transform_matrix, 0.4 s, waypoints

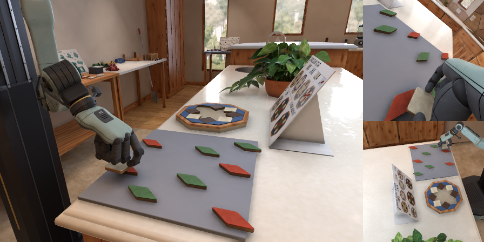R 410 -215 965, 0 0 -100, 98 -19 0, 29, tips 22 23 131, 22 89 133, 8 54 79, -14 50 70. Base. Camera 692 -722 1297, -20 91 -36, 98 20 -3
matrix: 0.191 0.982 -0.003 0.410 0.982 -0.191 -0.004 -0.215 -0.005 -0.002 -1.000 0.965; gripper: 0.029; thumb: 0.022 0.023 0.131; index: 0.022 0.089 0.133; middle: 0.008 0.054 0.079; ring: -0.014 0.050 0.070
base: 0.000 0.000 0.000

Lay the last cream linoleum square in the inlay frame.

matrix: 0.183 0.983 -0.003 0.433 0.983 -0.183 -0.004 -0.125 -0.005 -0.003 -1.000 0.968; gripper: 0.014; thumb: 0.022 0.028 0.130; index: 0.022 0.084 0.131; middle: 0.008 0.054 0.076; ring: -0.014 0.051 0.068
